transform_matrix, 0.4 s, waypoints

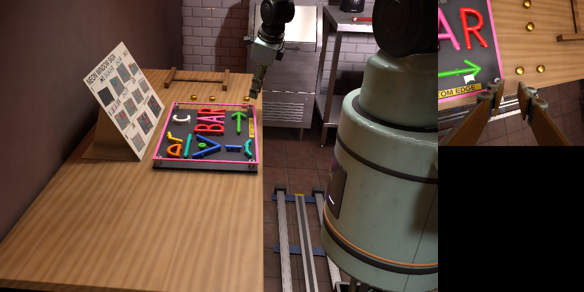R 306 -751 105, 15 -32 -93, -28 -92 27, 31. Base. Camera 330 779 694, 6 -87 -48, -100 -8 2
matrix: 0.948 -0.279 0.153 0.306 -0.219 -0.920 -0.324 -0.751 0.231 0.273 -0.934 0.105; gripper: 0.031
base: 0.000 0.000 0.000

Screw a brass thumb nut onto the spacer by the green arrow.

matrix: 0.983 -0.165 0.085 0.318 -0.141 -0.963 -0.230 -0.800 0.120 0.214 -0.969 0.107; gripper: 0.034
